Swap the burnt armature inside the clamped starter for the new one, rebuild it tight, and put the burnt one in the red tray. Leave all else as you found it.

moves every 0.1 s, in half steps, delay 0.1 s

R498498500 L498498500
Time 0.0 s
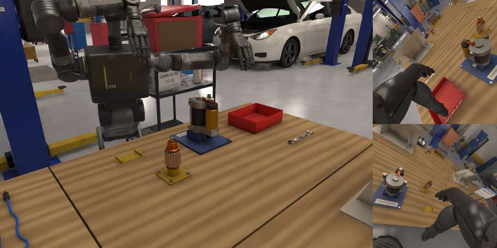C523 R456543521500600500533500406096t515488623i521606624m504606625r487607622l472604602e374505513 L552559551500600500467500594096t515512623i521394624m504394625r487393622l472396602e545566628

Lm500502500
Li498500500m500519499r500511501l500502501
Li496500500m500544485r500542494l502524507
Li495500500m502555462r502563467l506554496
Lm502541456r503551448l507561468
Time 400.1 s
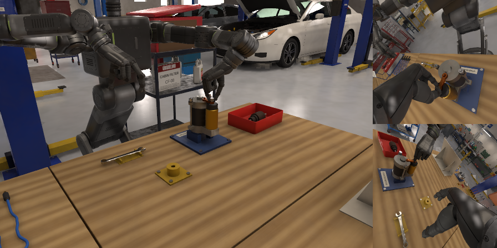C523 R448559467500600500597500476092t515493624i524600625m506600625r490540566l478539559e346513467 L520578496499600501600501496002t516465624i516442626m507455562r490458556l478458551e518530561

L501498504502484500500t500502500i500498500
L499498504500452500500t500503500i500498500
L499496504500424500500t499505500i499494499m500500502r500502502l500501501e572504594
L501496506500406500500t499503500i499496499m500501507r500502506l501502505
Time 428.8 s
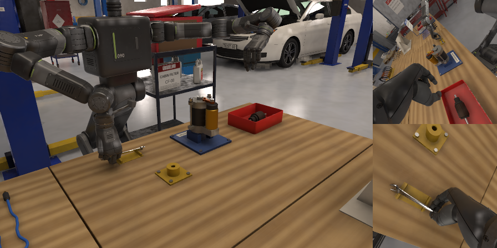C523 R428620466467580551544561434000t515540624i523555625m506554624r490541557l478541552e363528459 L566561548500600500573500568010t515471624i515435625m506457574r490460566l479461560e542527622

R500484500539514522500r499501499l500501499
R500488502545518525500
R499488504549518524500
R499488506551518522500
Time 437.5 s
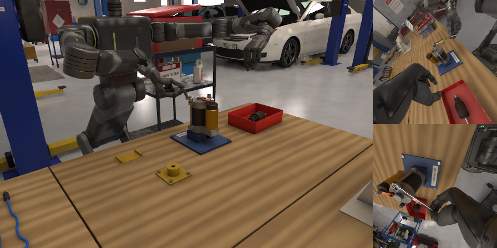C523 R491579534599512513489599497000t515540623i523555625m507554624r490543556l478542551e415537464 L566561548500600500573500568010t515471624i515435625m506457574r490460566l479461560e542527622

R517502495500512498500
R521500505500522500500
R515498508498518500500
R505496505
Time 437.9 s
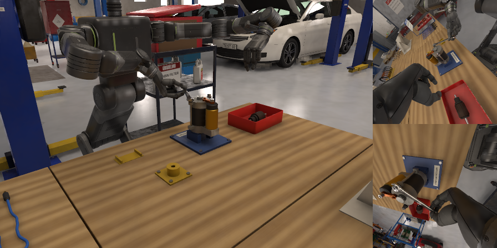C523 R495580533599511505489599498000t515540623i523555625m507554624r490543556l478542551e419538466 L566561548500600500573500568010t515471624i515435625m506457574r490460566l479461560e542527622

hold
Rt500511496i499491497m499496499
R502498502500502500500
R514498504500512500500
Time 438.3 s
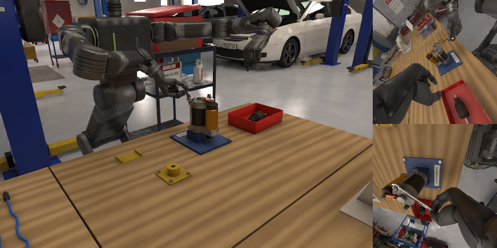C523 R495580533599511501489599498000t515540623i523555625m507554624r490543556l478542551e421539467 L566561548500600500573500568010t515471624i515435625m506457574r490460566l479461560e542527622

R527498506500524500500
R536496506500530498500
R532498505500530500500t502511496i499496498m500496498e552510541
R518498503500518500500e532502525
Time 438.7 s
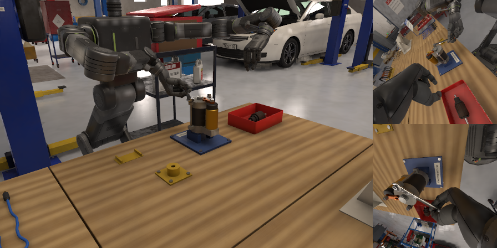C523 R500580534599511487489599500000t514544622i523551624m506553623r490543555l478542551e429541473 L566561548500600500573500569010t515471624i515435625m506457574r490460566l479461560e542527622

R509496495i499496499r500500501
hold
hold
hold
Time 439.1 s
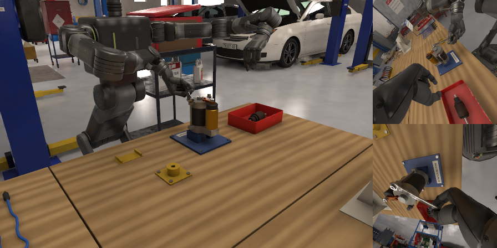C523 R502580535597512480488599501000t515545622i524552624m506553623r490543555l478542551e434542476 L566561548500600500573500569010t515471624i515435625m506457574r490460566l479461560e542527622

Rt501503498i499499499m500500499r500499502l500499501
Rt501492501i501507500m500507501r500500505l501498505
Rt500484502i501512501m500512502r500497508l501498506
Rt500484503i501511501m500511502r500498507l501498507
R504498488500498500500i500507501r500498506
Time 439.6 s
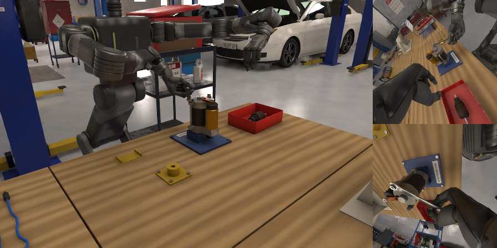C523 R502580535597512480488599501005t515539623i524558625m506559624r490543558l478540555e434542476 L566561548500600500573500568010t515471624i515435625m506457574r490460566l479461560e542527622

R490498486500484498500r500499505
R473498481498468498500t500499500r500500506
R459500479498460500500r500500506
R454498481500460500500r500500506e417472448
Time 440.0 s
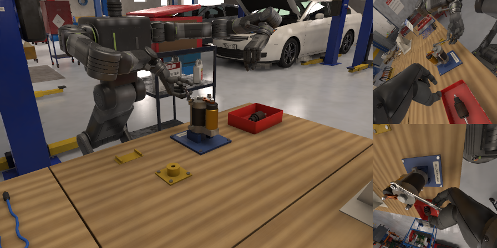C523 R499580534599511491489599500022t515528625i524565626m506565625r490540565l478539559e427541471 L566561548500600500573500569010t515471624i515435625m506457574r490460566l479461560e542527622

R467496491500474500500r500499502e446476467
Rr500500499
R497498506500498500500r500500498
Ri499499499r500500498
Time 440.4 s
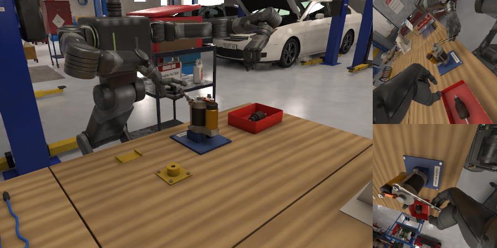C523 R493580532599511509489599497022t515529624i524566626m506566625r490540569l479539559e416537464 L566561547500600500573500568010t515471624i515435625m506457574r490460566l479461560e542527622

Rr500500498
R494498497500498500500
R489498494500494500500
R485498494500490500500
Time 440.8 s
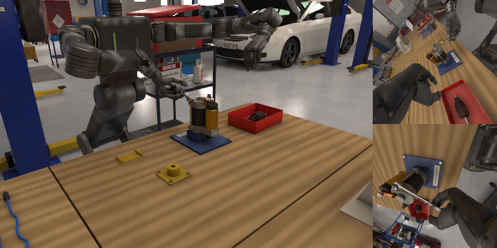C523 R493580533599511510489599497022t515529624i523565625m506566625r490540567l479539559e416537464 L566561548500600500573500569010t515471624i515435625m506457574r490460566l479461560e542527622

R488498498500492500500
hold
hold
R498498500
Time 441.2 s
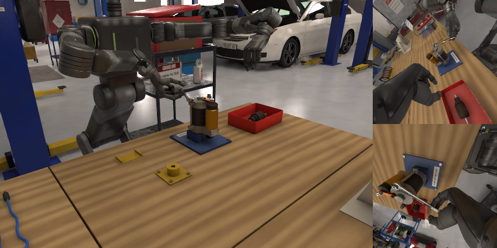C523 R491580532598511515489599497022t515529624i523565625m506566625r490540567l479539559e413536463 L566561548500600500573500568010t515471624i515435625m506457574r490460566l479461560e542527622

Ri501499501
hold
hold
hold
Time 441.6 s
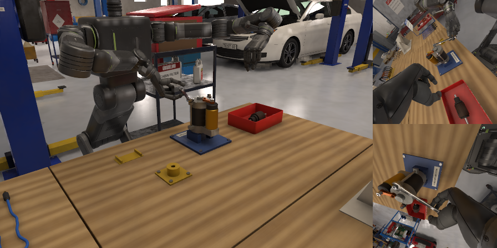C523 R492580532598511515489599497022t515529624i524565626m506566625r490540567l479539559e412536463 L566561548500600500573500568010t515471624i515435625m506457574r490460566l479461560e542527622

Rt500503500i500497499m500497500
Rt500505500m500495500
Rt500505500m500495500
Rt500505500i499499500m500495500
Rt500505500m500494500
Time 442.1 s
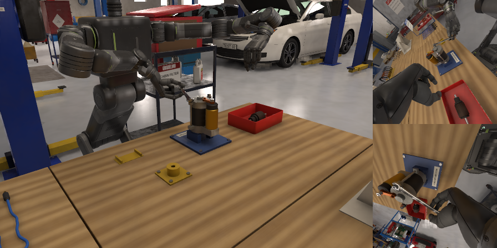C523 R492580532598511515489599497015t515533624i524563625m506562626r490540567l479539559e412536463 L566561548500600500573500568010t515471624i515435625m506457574r490460566l479461560e542527622

Rt500505500m500500499
Rt500505500m500501499
Rt500505500
Rt500505500
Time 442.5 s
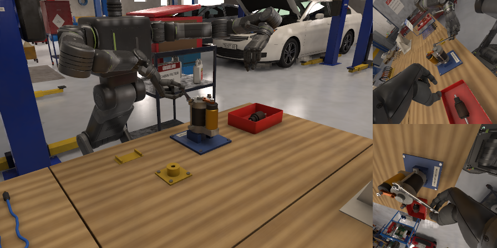C523 R492580532598511515489599497007t515539625i523562625m506560625r490540567l479539559e412536463 L566561548500600500573500568010t515471624i515435625m506457574r490460566l479461560e542527622

Rt500503498i500498499m500498499r500500499
Rt501507496i500495498m500495498r500500497l500500498
Rt501512494i499492498m500493497l501500497
Rt501513494m500493497r500500497
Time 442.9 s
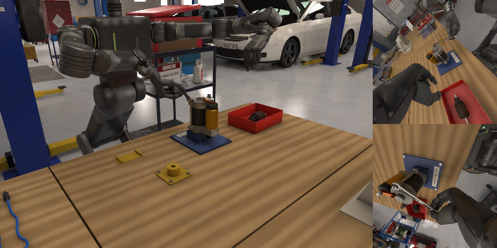C523 R492580532598511515489599497001t516543623i524560624m506559624r490540565l478539558e412536463 L566561548500600500573500568010t515471624i515435625m506457574r490460566l479461560e542527622

Rr500500497l501501497
Rt501511496r500500497
Rr500500497l500500498
Rr500500497l500500498
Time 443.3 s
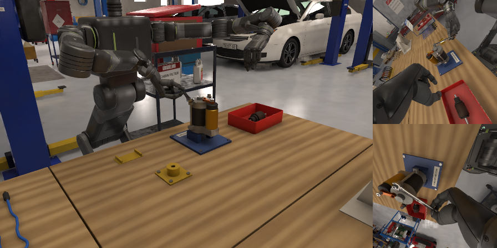C523 R492580532598512515489599497000t515544623i523559625m507558624r490540561l479540555e412536463 L566561548500600500573500568010t515471624i515435625m506457574r490460566l479461560e542527622

Ri499494498l500501498
R500498502m499493498r500501497l500501498
R500498502500502500500
R494496509
R489494517500502498500t501512495r500501499l500501499
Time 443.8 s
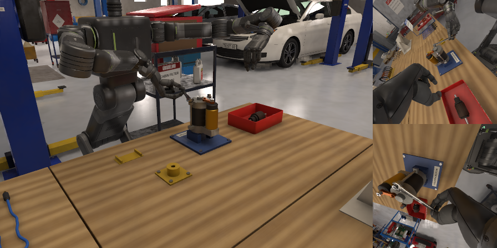C523 R492580533598512514489599497000t515544623i523559625m506558625r490541558l478541552e413536463 L566561548500600500573500568010t515471624i515435625m506457574r490460566l479461560e542527622

R487490518
R490486515
R495472507r500501499
R502462498500496502500e500460498
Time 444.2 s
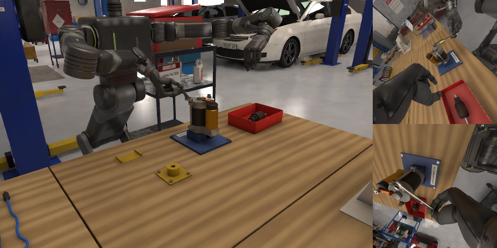C523 R490578536598511514489599497000t515544623i523559625m506558625r490541557l478542551e416537464 L566561548500600500573500568010t515471624i515435625m506457574r490460566l479461560e542527622

R519462485502488502500e481444489
R535470471503480505500i499492497r499501499
R547478461503476505500
R551480459504474503500
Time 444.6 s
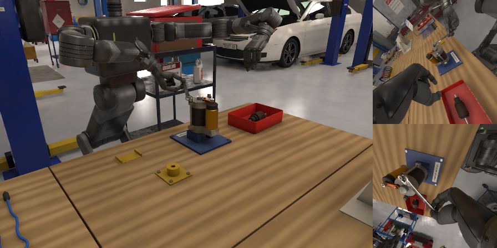C523 R494572534597513521487599498000t516544623i523561625m506556624r490542556l478542551e412527462 L566561548500600500573500569010t515471624i515435625m506457574r490460566l479461560e542527622

R540498464502480502500
R522514479502488502500i500496499m500497498
R505514495
R498504500
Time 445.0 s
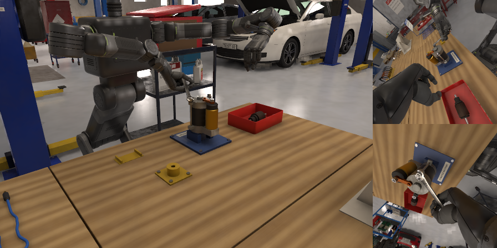C523 R502571528592514535485599498000t516548621i523557624m506554623r490543556l478542551e408522461 L566561547500600500573500568010t515471624i515435625m506457574r490460566l479461560e542527622

Rt501508497
hold
hold
Rt500501499i499498499m500499500r500499502l500499501
R498500500500498500500t499490501i500503500m500505501r500498507l500499503e500492500
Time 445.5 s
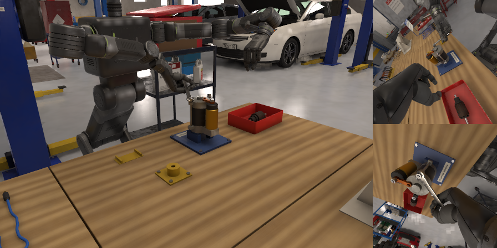C523 R503572528592515535485599498000t516549621i524557624m506555623r490543556l478542551e408522461 L566561548500600500573500569010t515471624i515435625m506457574r490460566l479461560e542527622

Rt499482503i500506501m500509502r500498506l501497506
Rt499483503l501498507
Ri500505501r500500503
R496498499i500502500r500500504
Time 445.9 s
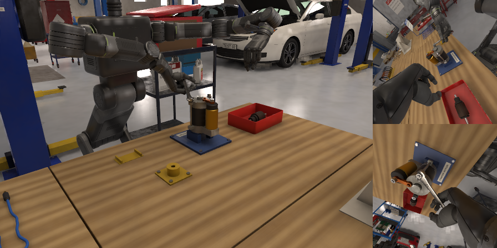C523 R503572527592515536485599498010t515537623i523562625m506561625r490541562l478539555e408521461 L566561548500600500573500568010t515471624i515435625m506457574r490460566l479461560e542527622

R492506501498506498500r500500503
R488514500494512497500i500499500r500500503
R486516500494516497500
R486514500494516497500r500500501
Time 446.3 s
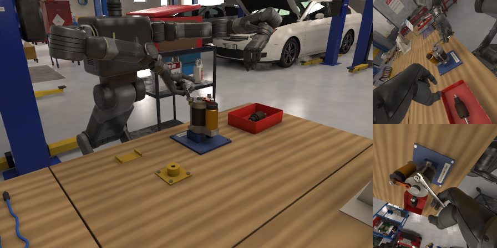C523 R502574527594515532486599496020t515530625i523565625m506564625r490541566l479539559e409524461 L566561548500600500573500568010t515471624i515435625m506457574r490460566l479461560e542527622

R484516499494516497500
R484514501494514497500i500499500r500500499
R482514499494512497500
R482514499496512497500e506522503
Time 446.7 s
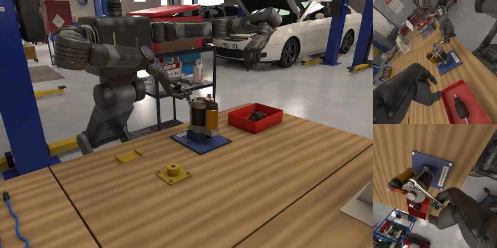C523 R499578527597514521487599494020t515530625i523564625m506564625r490541567l479539559e410531462 L566561548500600500573500568010t515471624i515435625m506457574r490460566l479461560e542527622

R482514499496512497500i501498500e508518503
R482512499496512497500
R488506498496508497500
hold
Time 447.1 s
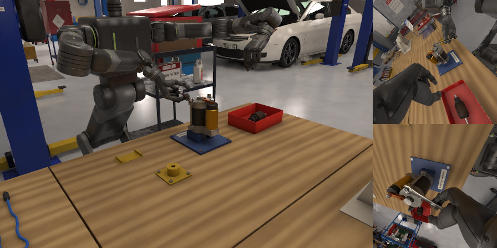C523 R496581526598513512488599492019t515530625i524563626m506564625r490540566l479539559e412535462 L566561548500600500573500568010t515471624i515435625m506457574r490460566l479461560e542527622

Ri499500500
hold
R496498499
R490498498
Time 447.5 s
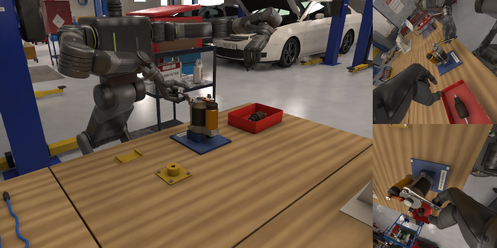C523 R496581526599512511489599491019t515530625i524564626m506564625r490540566l479539559e412536463 L566561548500600500573500568010t515471624i515435625m506457574r490460566l479461560e542527622

R484498499i500499499
R483498503500498500500
R486498510500496500500
R490498513500494500500
